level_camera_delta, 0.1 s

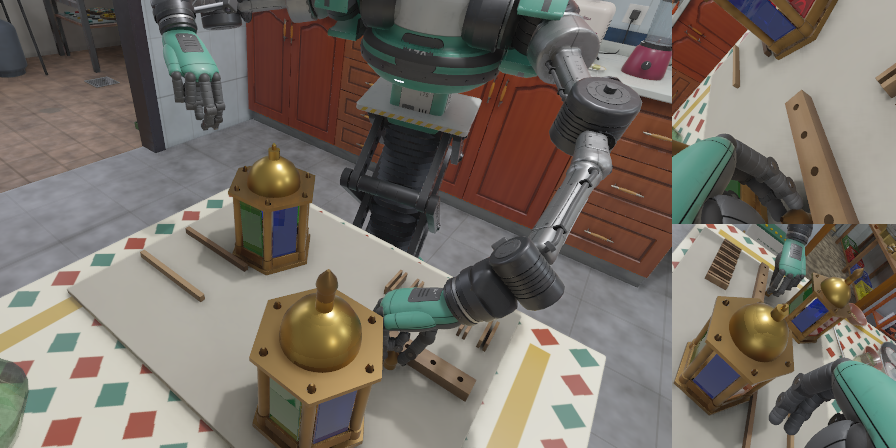R -202 295 677, -3 100 -4, 59 -1 -81, 30, tips 15 24 124, 24 69 125, 7 69 125, -10 41 65, -21 39 59. L 130 474 346, -9 98 -15, 90 2 -43, 12, tips 14 -32 124, 24 -60 126, 7 -60 125, -10 -40 64, -21 -39 57. Base. Camera 515, 6 60 80, 99 -10 0

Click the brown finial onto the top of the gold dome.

R500500499500500500501t500499500i500500500m500500500r500500499l500500500 L500502500500500500488t502487496i499506498m500504499r500500498l500499498 B500500500
